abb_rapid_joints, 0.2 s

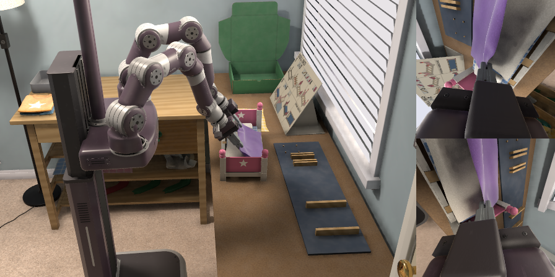R joints -44 40 34 86 -101 26 54, 475 75 892, 59 -4 -81, 81 -6 59, 2. L joints 8 28 44 100 -2 -28 -100, 496 247 891, 58 6 -81, -81 9 -57, 2. Torso joints 757. Base. Camera 229 -1551 1876, 6 86 -50, 100 -8 -2
T_ROB_R: MoveAbsJ [-43.8,39.5,34.0,85.6,-100.7,26.3,53.6], vmax, fine, tool0;
T_ROB_R: g_MoveTo 2.0;
T_ROB_L: MoveAbsJ [8.2,28.1,43.7,100.3,-2.5,-27.9,-99.6], vmax, fine, tool0;
T_ROB_L: g_MoveTo 2.0;
Set_torso [756.8];
Set_base [0.0,0.0,0.0];

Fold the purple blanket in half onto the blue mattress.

T_ROB_R: MoveAbsJ [-45.9,38.5,38.3,84.8,-106.0,29.6,61.1], vmax, fine, tool0;
T_ROB_R: g_MoveTo 1.1;
T_ROB_L: MoveAbsJ [9.6,30.5,43.0,104.1,-5.2,-36.5,-98.7], vmax, fine, tool0;
T_ROB_L: g_MoveTo 1.2;
Set_torso [754.2];
Set_base [0.0,0.2,0.0];
